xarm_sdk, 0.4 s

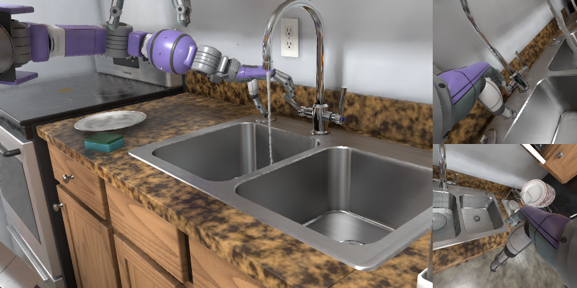R 488 -78 1230, 0 0 -100, 100 0 0, 96, tips 15 -12 123, 21 106 124, 4 106 125, -13 107 122. L 688 397 971, 46 11 -88, -88 -10 -47, 72, tips 15 -3 125, 21 -90 125, 4 -90 125, -13 -91 122. Camera 687 -782 1261, -14 94 -32, 99 12 -7
right.set_servo_cartesian([488.1, -77.6, 1229.8, 180.0, 0.0, 90.0])
right.set_gripper_position(850)
right.move_thumb(15.0, -12.0, 123.1)
right.move_index(21.1, 105.6, 124.2)
right.move_middle(3.9, 106.3, 125.3)
right.move_ring(-12.5, 106.7, 121.6)
left.set_servo_cartesian([688.4, 397.1, 970.6, -152.0, 3.1, -81.7])
left.set_gripper_position(638)
left.move_thumb(14.5, -2.9, 124.5)
left.move_index(20.7, -89.6, 125.4)
left.move_middle(3.8, -90.3, 125.1)
left.move_ring(-12.8, -91.1, 121.9)

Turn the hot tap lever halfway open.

right.set_servo_cartesian([488.0, -77.6, 1230.0, 180.0, 0.0, 90.0])
left.set_servo_cartesian([648.0, 378.3, 1022.3, -151.9, 3.0, -81.7])
left.set_gripper_position(850)
left.move_thumb(15.5, 12.1, 122.6)
left.move_index(20.7, -105.7, 124.4)
left.move_middle(3.7, -106.4, 125.2)
left.move_ring(-12.8, -107.0, 122.0)
